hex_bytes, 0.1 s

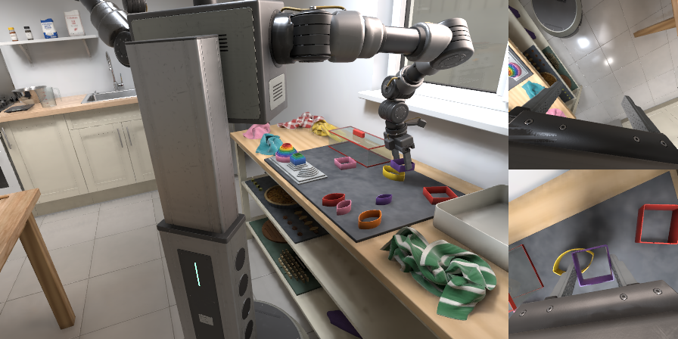R 505 498 1089, 27 96 5, 19 0 -98, 59. L -456 90 1394, 0 100 0, -92 0 39, 110. Base. Camera 589, -3 40 91, 100 8 0

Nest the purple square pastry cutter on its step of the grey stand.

72274C7A080F8067DE847800800800800800800000800800800
